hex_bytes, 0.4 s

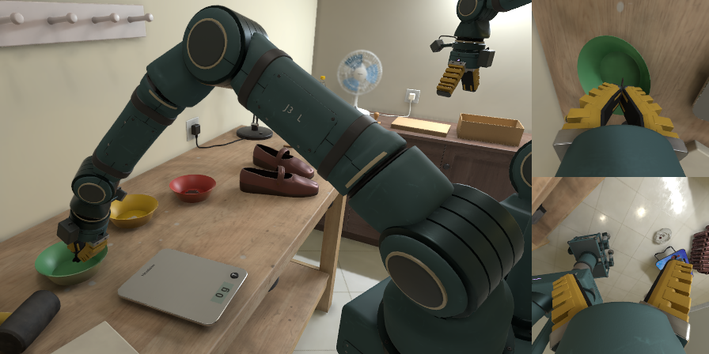R 475 176 918, 0 100 0, 79 0 62, 87. L -360 465 636, -37 91 20, 80 42 -42, 0. Camera 536, 1 41 91, 100 -3 0

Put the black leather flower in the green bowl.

80080080080080080000A7E07899717F87FF802D3F
